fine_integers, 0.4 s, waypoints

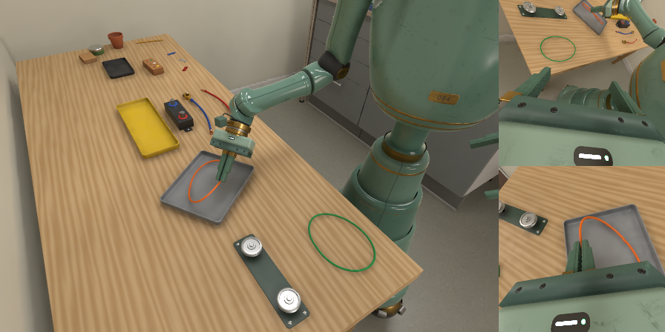R 339 -475 72, 74 -6 -67, -8 -100 0, 3. L 283 91 245, 1 -81 -59, -93 -22 29, 110. Camera 880 -214 676, -69 -23 -68, -33 94 2
33864,-47486,7214,28338,-1137,12650,335,28282,9126,24458,18905,-12867,6661,11000

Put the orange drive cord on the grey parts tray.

33900,-46459,2791,28509,-1169,12370,0,28289,9126,24480,18908,-12865,6660,11000
